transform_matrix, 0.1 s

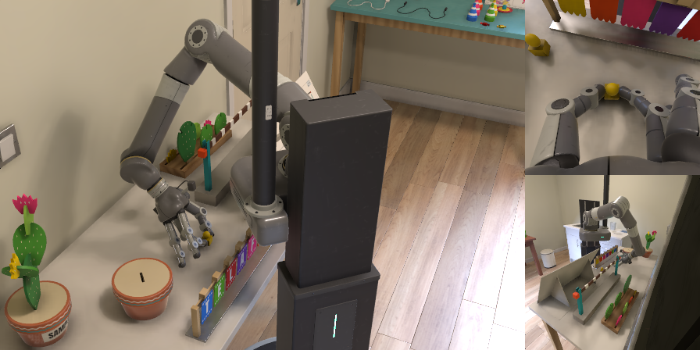R 232 235 824, -45 -55 -71, -81 58 6, 21, tips 0 -24 176, 30 110 169, 0 20 177, -30 111 168. Base. Camera -1173 541 2001, 78 -27 -56, -32 -95 1
matrix: -0.381 -0.810 -0.446 0.232 -0.596 0.584 -0.551 0.235 0.707 0.056 -0.705 0.824; gripper: 0.021; thumb: 0.000 -0.024 0.176; index: 0.030 0.110 0.169; middle: 0.000 0.020 0.177; ring: -0.030 0.111 0.168
base: 0.000 0.000 0.000

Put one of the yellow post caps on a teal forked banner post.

matrix: -0.385 -0.811 -0.440 0.232 -0.591 0.583 -0.558 0.235 0.709 0.045 -0.704 0.824; gripper: 0.005; thumb: 0.000 -0.009 0.170; index: 0.030 0.104 0.172; middle: 0.000 -0.003 0.167; ring: -0.030 0.109 0.169
